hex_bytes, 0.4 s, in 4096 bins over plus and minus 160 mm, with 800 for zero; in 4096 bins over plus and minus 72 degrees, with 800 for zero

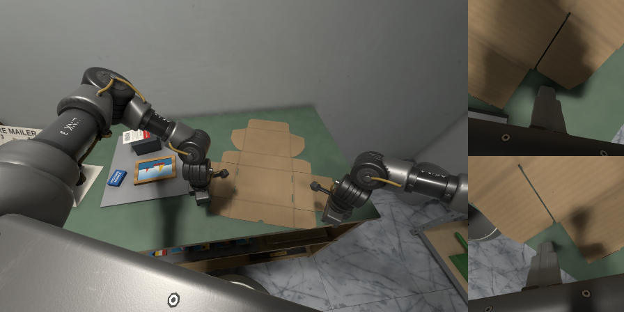R 324 689 254, 0 100 0, 49 0 87, 0. L -109 688 325, 0 100 0, 19 0 -98, 0. Base. Head 15 52. Camera 1513, 0 79 62, 100 0 0

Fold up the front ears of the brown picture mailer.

806800886800800800FF87FC80688A800800800FFF800800800800800
